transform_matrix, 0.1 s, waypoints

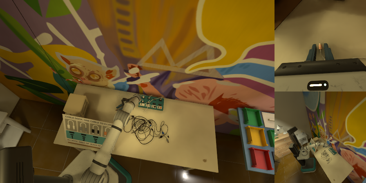R 584 285 759, -64 46 -62, 59 81 0, 22. Base. Camera 173 -166 2194, 41 26 -87, 62 -78 6
matrix: -0.495 0.588 -0.639 0.584 0.365 0.809 0.461 0.285 0.788 -0.005 -0.615 0.759; gripper: 0.022
base: 0.000 0.000 0.000

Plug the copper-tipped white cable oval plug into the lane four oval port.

matrix: -0.495 0.589 -0.639 0.585 0.365 0.808 0.462 0.285 0.788 -0.005 -0.615 0.756
